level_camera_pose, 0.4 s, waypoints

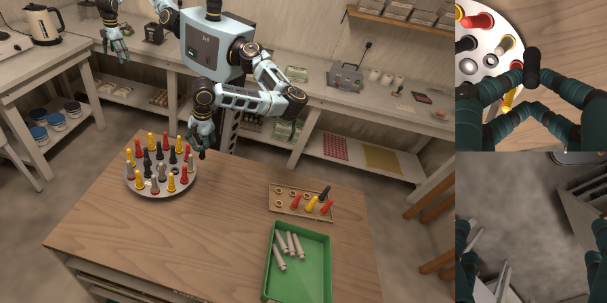R -458 561 1154, 0 100 0, 76 0 -65, 112, tips 19 -66 131, 19 66 131, -19 66 131, -19 -66 131. L -20 607 632, 0 100 0, 86 0 -51, 9, tips 19 13 129, 19 -13 130, -19 -5 127, -19 5 127. Base. Camera 829, 9 70 71, 99 -13 0
R385640539500600500576500435112t500500500i500500500m500500500r500500500 L495652408500600500586500449009t500500500i500500500m500500500r500500500 B500500500

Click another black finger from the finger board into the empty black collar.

L470662411500600500585500447000t500476486i500535475m500529479r500473479
